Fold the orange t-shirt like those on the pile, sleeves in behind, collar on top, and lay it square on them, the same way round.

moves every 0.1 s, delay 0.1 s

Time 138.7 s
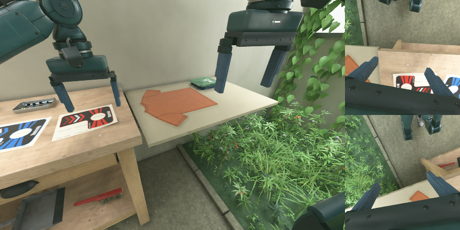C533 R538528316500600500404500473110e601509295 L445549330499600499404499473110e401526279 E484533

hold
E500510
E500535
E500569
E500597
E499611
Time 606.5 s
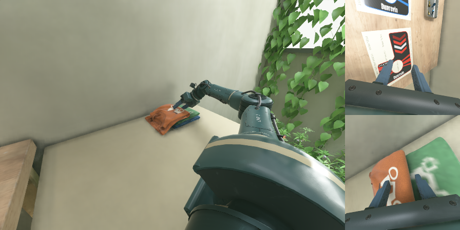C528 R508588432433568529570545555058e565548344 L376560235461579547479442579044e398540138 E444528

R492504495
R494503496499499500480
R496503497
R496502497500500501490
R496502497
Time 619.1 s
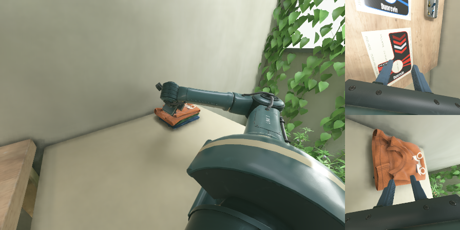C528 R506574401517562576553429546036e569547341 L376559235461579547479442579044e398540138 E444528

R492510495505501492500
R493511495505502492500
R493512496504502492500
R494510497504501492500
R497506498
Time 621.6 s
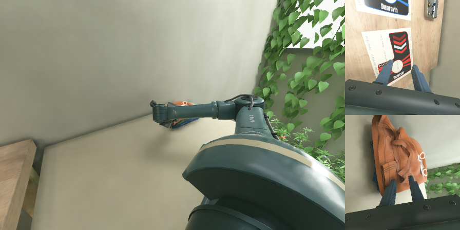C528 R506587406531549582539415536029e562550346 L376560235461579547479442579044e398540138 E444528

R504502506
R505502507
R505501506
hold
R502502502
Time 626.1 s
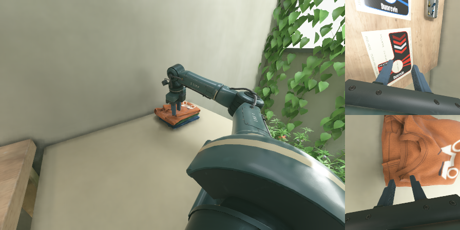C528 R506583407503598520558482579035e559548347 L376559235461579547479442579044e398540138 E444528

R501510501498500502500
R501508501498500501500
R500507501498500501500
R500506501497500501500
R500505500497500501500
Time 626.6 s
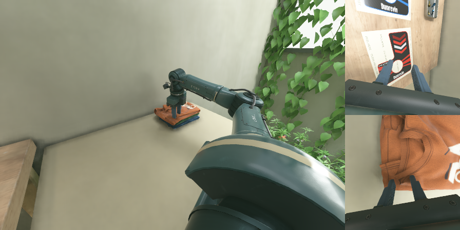C528 R506588407500599517559487580035e559548347 L376559235461579547479442579044e398540138 E444528

R500503500498500501500
R500502500498500501500
hold
hold
hold
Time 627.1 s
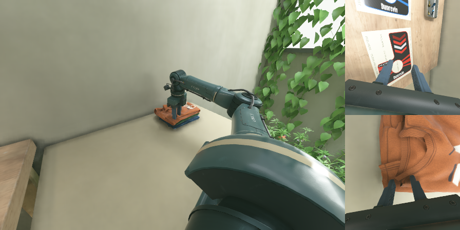C528 R506589407498599512559491580035e558548347 L376559235461579547479442579044e398540138 E444528

R500500500500500500493
hold
hold
hold
R500500500500500500493
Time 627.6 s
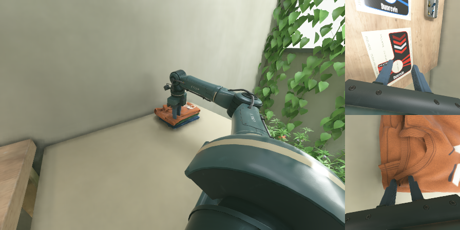C528 R506589407498599512559491580028e558548347 L376559235461579547479442579044e398540138 E444528

R500500499
hold
hold
R499500500500500500490
R499500500500500500490
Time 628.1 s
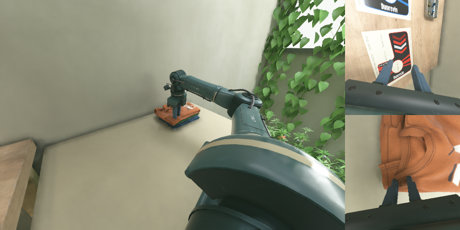C528 R506589407498599512559491580017e558548347 L376559235461579547479442579044e398540138 E444528

R499501499500500500495
hold
R500501499500500500503
hold
R500500500500500500495
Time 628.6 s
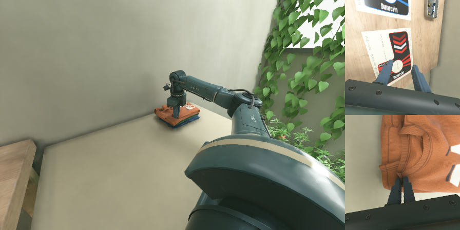C528 R506589407498599512559491580007e558548347 L376559235461579547479442579044e398540138 E444528

R500500500
hold
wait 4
R499500499
R499498499
R499497499
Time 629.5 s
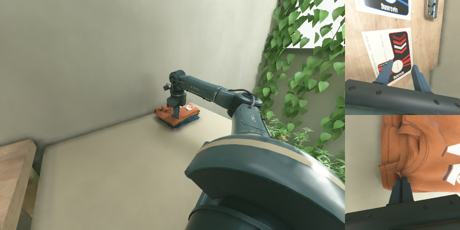C528 R506589407499599513559491580003e558548347 L376559235461579547479442579044e398540138 E444528

R499496499
R499495499
R499496499
hold
hold
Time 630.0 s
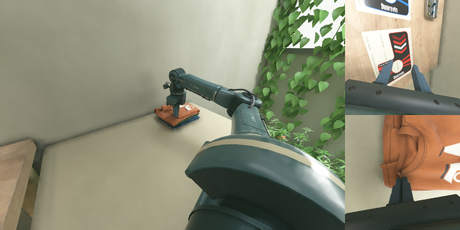C528 R505587406499599512559491580003e558548347 L376559235461579547479442579044e398540138 E444528

R500499500
hold
hold
R500501499
R499501498
R499500498
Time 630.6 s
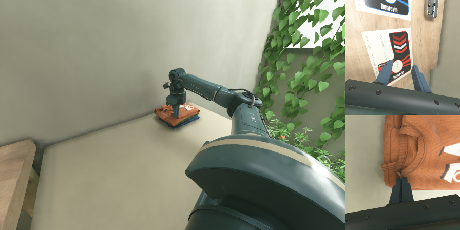C528 R505587406499599512559491580003e558548347 L376559235461579547479442579044e398540138 E444528

R499500497500500500514
R499500497501500500506
R498499497502500499511
R497499496502500498500
R497499496502500498518
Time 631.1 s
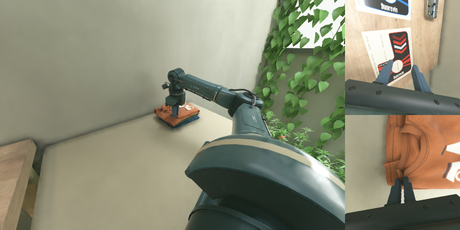C528 R504587404500599514559489580012e559548347 L376559235461579547479442579044e398540138 E444528

R497499496503500498500
R497498496503501498509
R497498497502500499500
R497496498502500500500
R497494498502501501500
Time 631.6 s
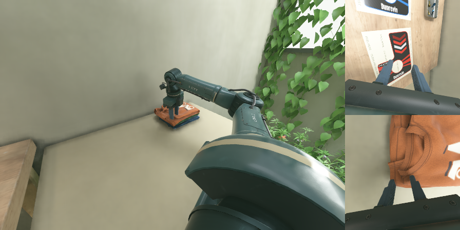C528 R503586402503598519559483579034e559548347 L376559235461579547479442579044e398540138 E444528

R497490498502503502500
R497486499502503503500
R498485500502502503500
R498487500503502503500
R498490501503503504500
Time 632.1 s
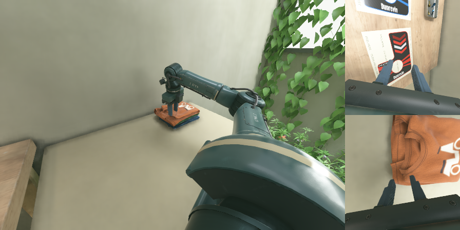C528 R501580402499597523563483576034e560547347 L376559235461579547479442579044e398540138 E444528

R497492503504504505500
R496494505504504505500
R496495508504504505500
R494495511504504505500
R493496513505504505500
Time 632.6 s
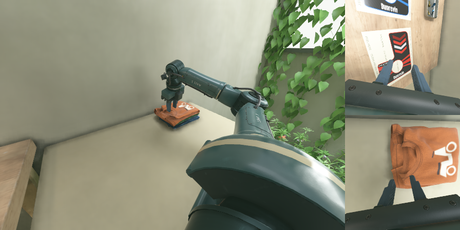C528 R499576405493595530569483570034e561547346 L376559235461579547479442579044e398540138 E444528

R491496516505504506503
R490496518505504506500
R489497520505504505500
R489498522504504505500
R488498524504504505500
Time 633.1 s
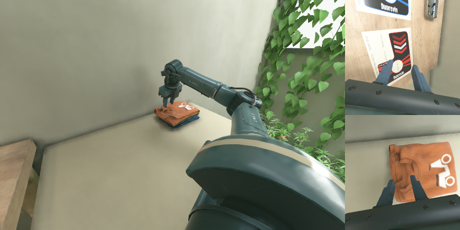C528 R494574414487591539576484563037e558547348 L376559235461579547479442579044e398540138 E444528

R488498525505504505500
R491498520504504504500
R496499510502502502500
hold
hold
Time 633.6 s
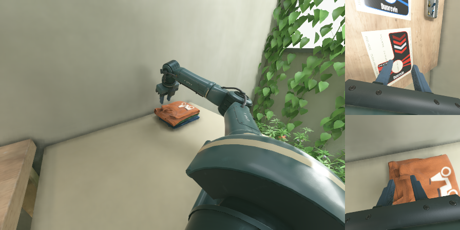C528 R490573424483588545581486558037e552548350 L376559235461579547479442579044e398540138 E444528

hold
R498506505498501500500
R497510510495503500500
R496512512494504500500
R497511512494503499500
R497511510495503499500
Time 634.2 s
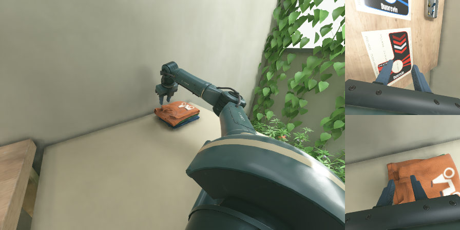C528 R489577427484590540583489555037e546549352 L376559235461579547479442579044e398540138 E444528

R497511508495504499500
R498510506494504499500
R499509504494503500500
R499509503497502500500
R499509502
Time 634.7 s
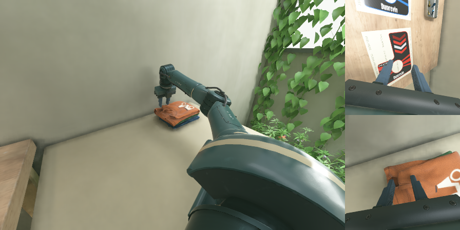C528 R488582431487594531586495551037e536549354 L376560235461579547479442579044e398540138 E444528

R499509501
R499509501
R500509501
R500508501
R500505500
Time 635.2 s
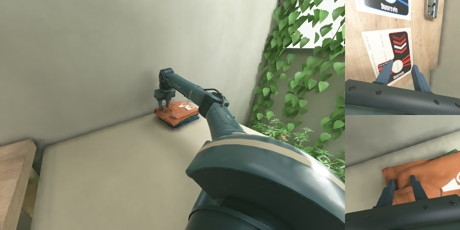C528 R487587432488594531586495551037e535550354 L376559235461579547479442579044e398540138 E444528

R500503500
R499502500
hold
R500500500
R500500500500500500490
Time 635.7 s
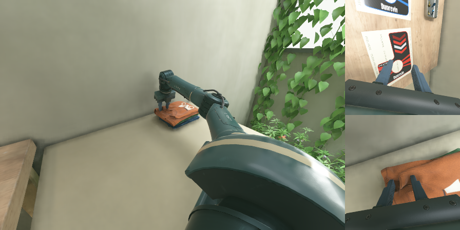C528 R487589432488594531586495551037e535551354 L376559235461579547479442579044e398540138 E444528

R500500500500500500490
hold
hold
R500500500500500500493
hold
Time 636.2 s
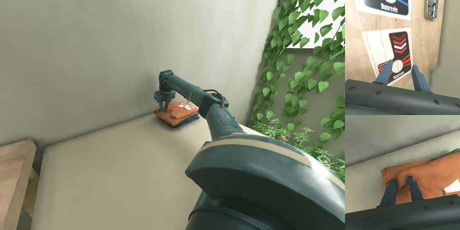C528 R487589432488594531586494551027e535551354 L376559235461579547479442579044e398540138 E444528

hold
hold
R500500500500500500492
hold
hold
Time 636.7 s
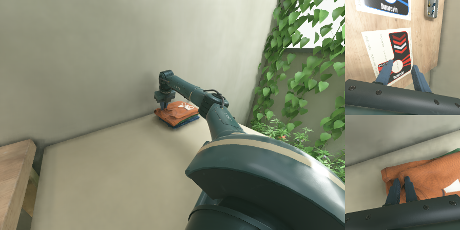C528 R487589432488594531586494551012e535551354 L376559235461579547479442579044e398540138 E444528

hold
R500500500500500500495
hold
R499501500500500500495
hold
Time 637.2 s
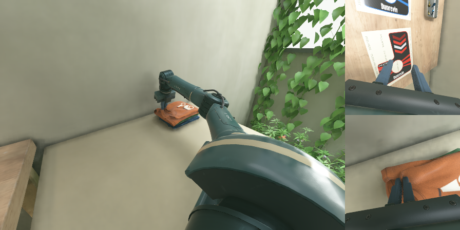C528 R487589432488594531586494551003e535551354 L376559235461579547479442579044e398540138 E444528

hold
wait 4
R500499500
hold
R499498501
R499497501
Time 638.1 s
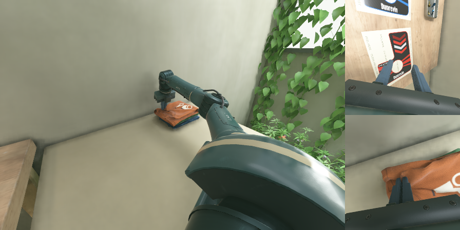C528 R487589432488594531586494551003e535551354 L376559235461579547479442579044e398540138 E444528

R498496501
R498496501
hold
hold
hold
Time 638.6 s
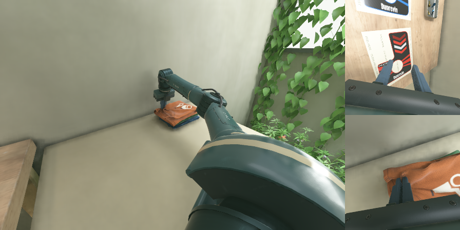C528 R486587432488594531586495551003e533550354 L376559235461579547479442579044e398540138 E444528

R498500500501500499515
R495499499501500499514
R494499498501500498500e497496501
R495499498501500498512
R496499498501500498500
R496499498501500498512
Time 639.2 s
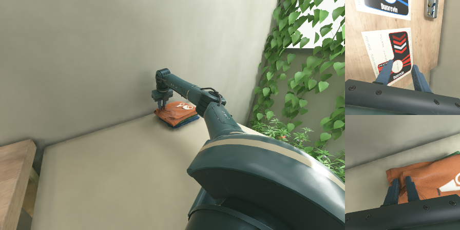C528 R484587432491594532586491550026e532549354 L376560235461579547479442579044e398540138 E444528

R497499498501500498500
R497499498501499498500
R497496498502499499500
R497492497502499500504
R499488497501499501500
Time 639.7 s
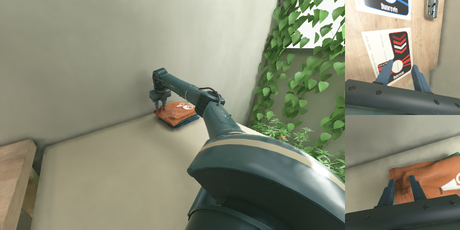C528 R482586431493594534585487551034e532549354 L376560235461579547479442579044e398540138 E444528

R500486496501498501500
R501485496501498501500
R501484496501498501504
R502484496501499502500
R503485496501499502503
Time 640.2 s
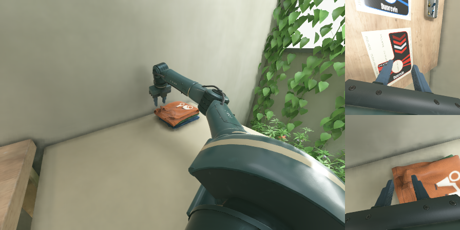C528 R482577428490593536584488554042e536547354 L376560235461579547479442579044e398540138 E444528

R506486496502499502500
R507486495502499503500
R509486494501499503500
R510485494501499502505
R512485494501499502500
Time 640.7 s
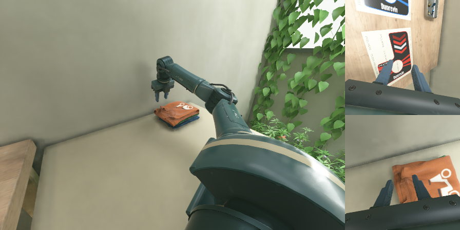C528 R486570426485591539583490555049e543546352 L376560235461579547479442579044e398540138 E444528

R514486493501499502500
R516486493501498503500
R518485492502498503505
R519485492
R520485492501499502500
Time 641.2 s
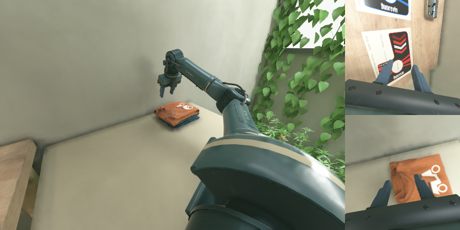C528 R493562422480589541582492556055e551545350 L376560235461579547479442579044e398540138 E444528

R522485492501499503500
R524485491501499503505
R525485491501499502500
R523486492501499502500
R515491495
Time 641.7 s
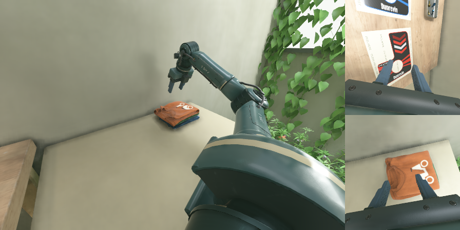C528 R506554417476587543581494558060e562545346 L376560235461579547479442579044e398540138 E444528

hold
R500500500
hold
R501500499500500500506 L500500500500500500508
R503499495
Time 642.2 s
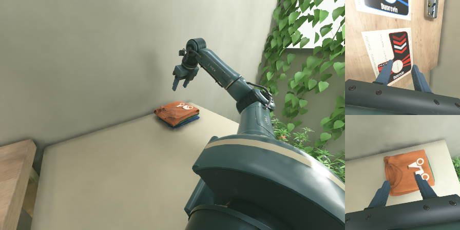C528 R509552416475587543581495558060e564545344 L376560235461579547479442579044e398540138 E444528

R506498490501500501510 L500500500500500500515
R508498486
R509498484501500502506 L500500500500500500508
R509497482 L500500500
R511497481500500502506 L500500500500500500509
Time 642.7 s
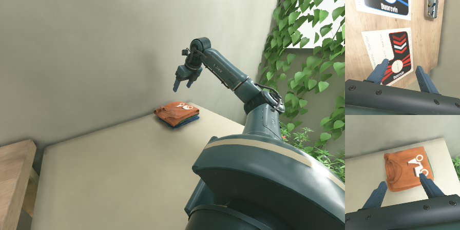C528 R513551410473585544581495558079e571546340 L376560235461579547479442579068e398540138 E444528

R511496481500500502500
R512496481500500502506e516505489 L500500500500500500508
R511497480500500502500
R512497480501500502507 L500500500500500500508
R511497480
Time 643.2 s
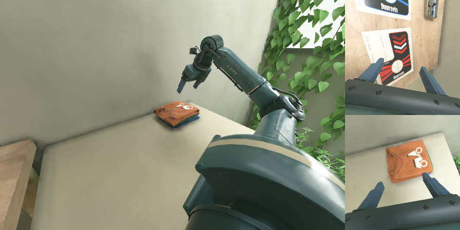C528 R519549398470584546582498558095e581548332 L376560235461579547479443579089e398540138 E444528

R511497481500500501506 L500500500500500500509
R510497482500500502500 L500500500
R510496484501500502506 L500500500500500500508
R508497486
R507498488500499501500 L500500500
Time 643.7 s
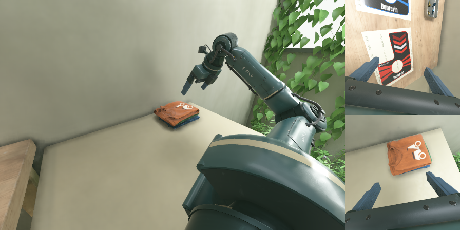C528 R524548389468582547582499558110e587549326 L376560235461579547479443579110e398540138 E444528

R504499493
hold
hold
hold
hold
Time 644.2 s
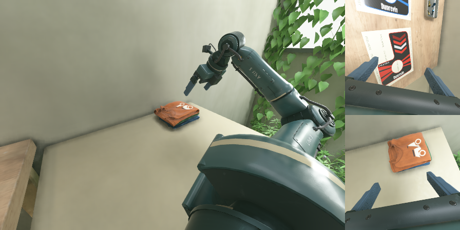C528 R526547386466582547581500558110e589550323 L376560235461579547479442579110e398540138 E444528

hold
hold
hold
hold
hold
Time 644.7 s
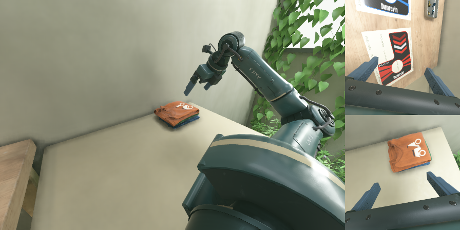C528 R526547386467582547581500558110e588550323 L376560235461579547479442579110e398540138 E444528

hold
hold
hold
hold
hold
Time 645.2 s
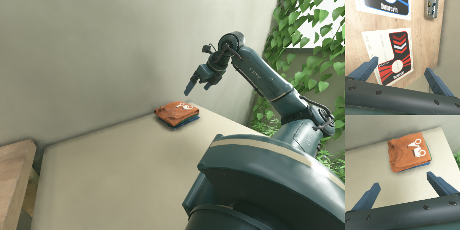C528 R526547386467582547581500558110e588550323 L376560235461579547479442579110e398540138 E444528

done
